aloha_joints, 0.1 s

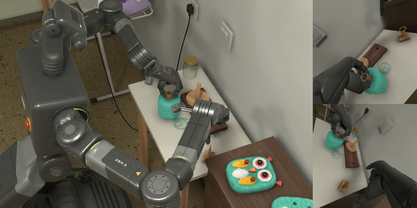R joints 116 65 -102 112 93 -54 -4, 509 -238 184, 10 -9 -99, 66 75 0, 72, tips 15 -12 123, 15 105 124, 6 44 74, -10 40 66, -21 39 59. L joints 90 29 -84 121 48 -86 75, 460 22 113, 0 0 -100, -96 26 0, 19, tips 15 -29 124, 24 -62 125, 6 -64 125, -10 -40 63, -21 -39 57. Torso joints 188. Base. Camera -33 -1079 1414, 25 62 -75, 93 -37 0
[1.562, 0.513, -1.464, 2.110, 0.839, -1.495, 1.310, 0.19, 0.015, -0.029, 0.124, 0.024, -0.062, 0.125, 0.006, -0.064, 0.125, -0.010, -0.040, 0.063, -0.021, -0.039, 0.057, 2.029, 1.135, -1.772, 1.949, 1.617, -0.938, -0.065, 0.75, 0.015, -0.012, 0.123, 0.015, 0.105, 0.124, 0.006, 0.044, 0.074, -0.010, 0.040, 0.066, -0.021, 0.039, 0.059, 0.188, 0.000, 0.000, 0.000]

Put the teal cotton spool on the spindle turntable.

[1.585, 0.509, -1.440, 2.112, 0.873, -1.515, 1.304, 0.04, 0.016, -0.039, 0.121, 0.023, -0.055, 0.124, 0.006, -0.059, 0.123, -0.010, -0.040, 0.060, -0.020, -0.040, 0.056, 2.029, 1.135, -1.773, 1.949, 1.617, -0.938, -0.065, 0.75, 0.015, -0.012, 0.123, 0.015, 0.106, 0.124, 0.006, 0.043, 0.075, -0.010, 0.040, 0.067, -0.021, 0.039, 0.059, 0.188, 0.000, 0.000, 0.000]
